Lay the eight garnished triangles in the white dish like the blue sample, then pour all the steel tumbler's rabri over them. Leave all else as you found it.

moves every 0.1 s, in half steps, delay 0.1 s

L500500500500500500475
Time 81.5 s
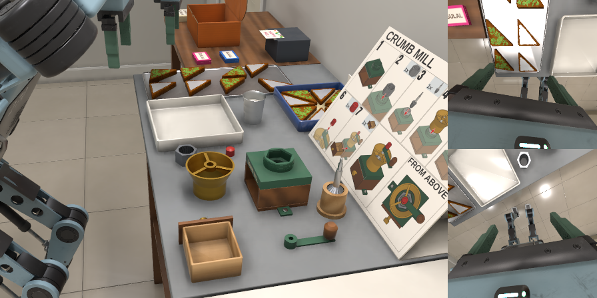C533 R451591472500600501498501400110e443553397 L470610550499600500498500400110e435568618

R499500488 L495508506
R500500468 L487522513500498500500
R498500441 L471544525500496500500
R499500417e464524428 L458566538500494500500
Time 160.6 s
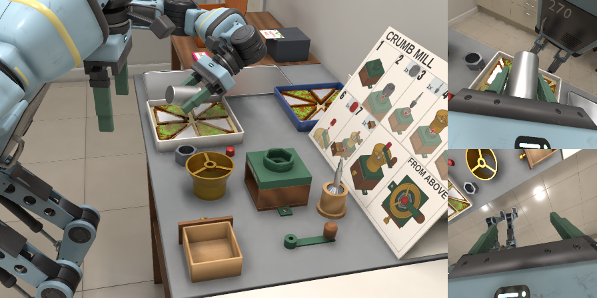C533 R458591414501600501498501400110e420574358 L476633494428558461452500588054e472605580

L508514505543500424500e503400494
L515508508545500420500e498394486
L525498513543500418500
L532490516541500422500
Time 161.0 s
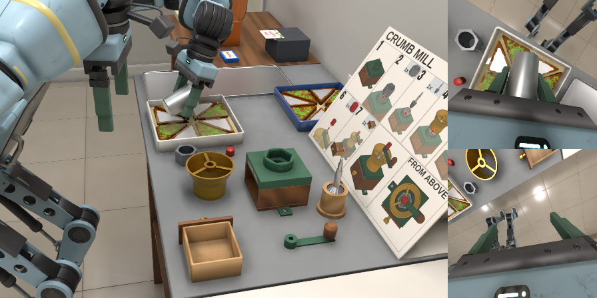C533 R458591414501600501498501400110e420573358 L478635495473595486452500588054e472586579

L540484517530500443500
L548478517520500464500e490452477
L572482524520500466500
L593488530525500456500
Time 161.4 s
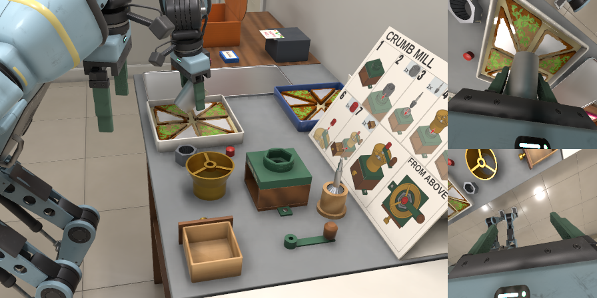C533 R458592414500600501498501400110e420573358 L487632499513599507452500588054e471571572

L609492534528498451500
L617496537528500447500e495478469
L613498537528500447500
L601498531526500451500
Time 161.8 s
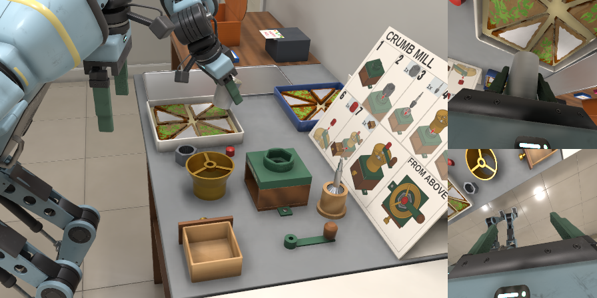C533 R458591414500600501498501400110e420573358 L511631507547584526452500588054e470566567

L580504525520500462500
L554512518515500473500
L529528509508500485500
L508542501
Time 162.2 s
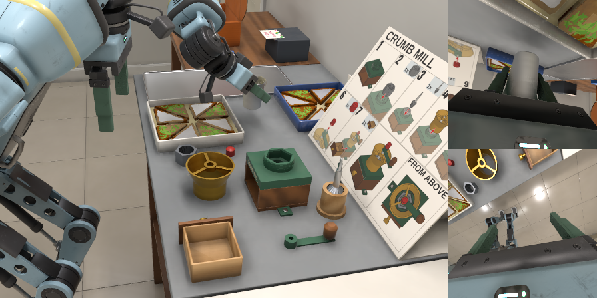C533 R458591414501600501498501400110e420574358 L526633511566565536452500588054e470567561

L500544500
L500536500
L500524500
L500514500
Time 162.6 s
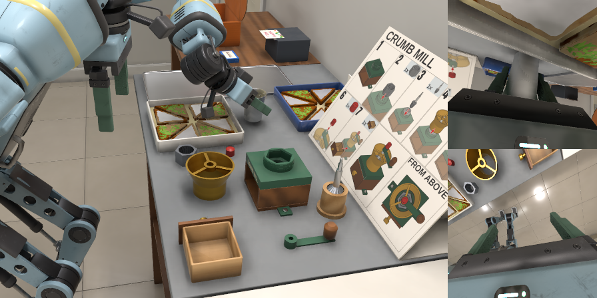C533 R458591414501600501498501400110e420574358 L527641511567565536452500588054e472572560

hold
hold
hold
L500500500500500500531
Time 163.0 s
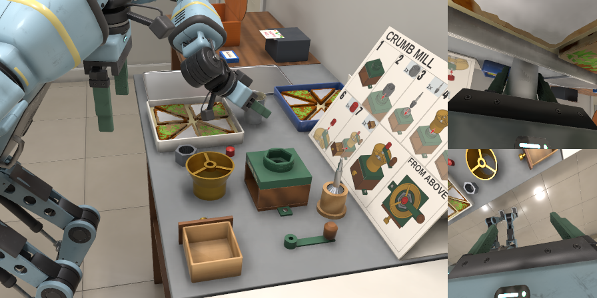C533 R458591414501600501498501400110e420574358 L527642511567565536452500588054e472573560

Le499494494
hold
hold
hold
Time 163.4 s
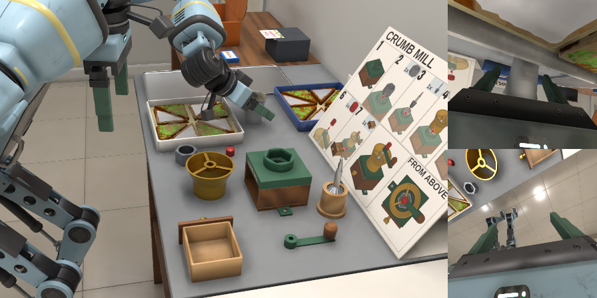C533 R458591414501600501498501400110e420573358 L527642511567565536452500588085e472572559

hold
L494496497
L487488494
L475476487
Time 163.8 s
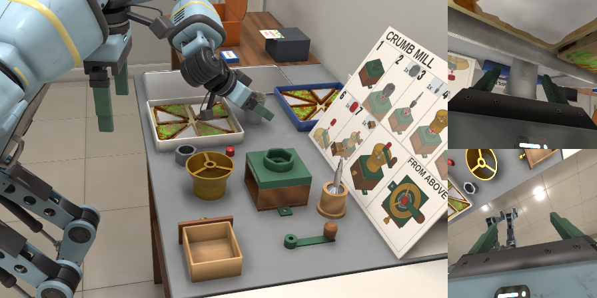C533 R458591414501600501498501400110e420574358 L526642511567565536452500588085e472572559

L462462478
L449446470
L441432467
L443420470
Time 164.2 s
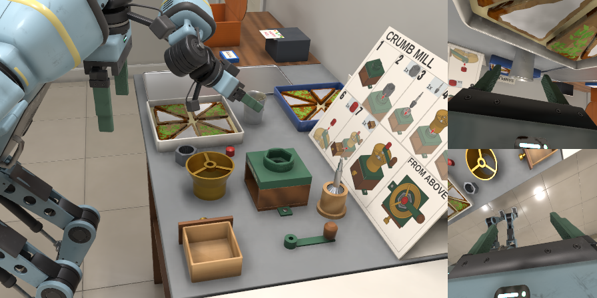C533 R458591414501600501498501400110e420574358 L519634507567565536452500588085e470567557

L449416474e475446485
L458420479
L471432485
L487456492
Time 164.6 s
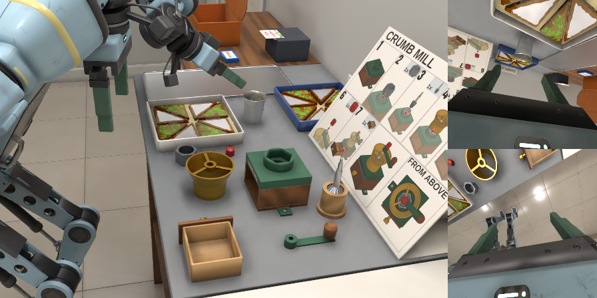C533 R458591414501600501498501400110e420573358 L507615501567565536452501588085e466556555

L496480498
hold
hold
hold
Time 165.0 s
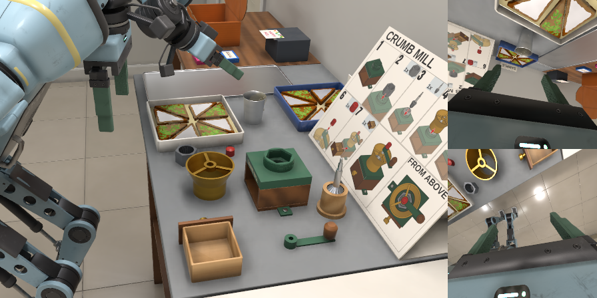C533 R458591414501600501498501400110e420574358 L506611500567565536452500588085e464554555

hold
hold
hold
hold
